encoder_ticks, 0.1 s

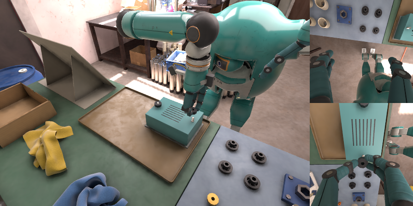R joints 126 50 -72 98 103 -96 -101, 491 -46 125, -1 0 -100, -100 4 1, 15, tips 0 -16 144, 12 15 145, -12 18 146. L joints 137 78 -66 117 -57 105 -14, 394 180 241, 0 0 -100, 0 -100 0, 126, tips 0 75 145, 12 -74 147, -12 -74 147. Torso joints 347. Base. Camera 873 73 477, -64 -43 -64, -52 85 -5
3478,2618,1230,3160,3225,952,897,15,0,-16,144,12,15,145,-12,18,146,3605,2938,1293,3376,1402,3244,1883,126,0,75,145,12,-74,147,-12,-74,147,347,0,0,2048

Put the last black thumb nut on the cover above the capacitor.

3471,2610,1225,3173,3220,962,834,0,0,4,135,12,0,139,-12,-2,138,3600,2939,1291,3379,1399,3239,1882,126,0,75,145,12,-74,147,-12,-74,147,349,0,0,2048
